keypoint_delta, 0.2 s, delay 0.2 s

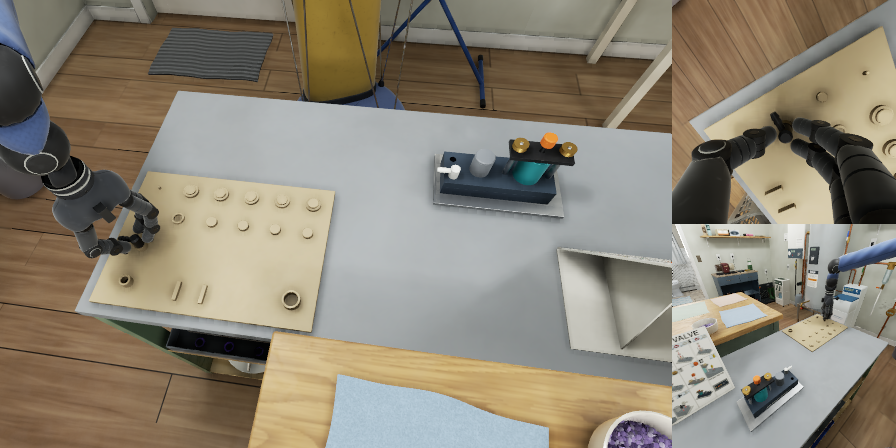R -400 653 335, 0 100 0, 66 0 75, 19, tips 0 -21 176, 15 20 178, -15 20 178. Base. Camera 704, -2 88 48, 100 2 0

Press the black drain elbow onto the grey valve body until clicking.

R500500500507500508493500492t500506500i500493500m500495500 B500500500
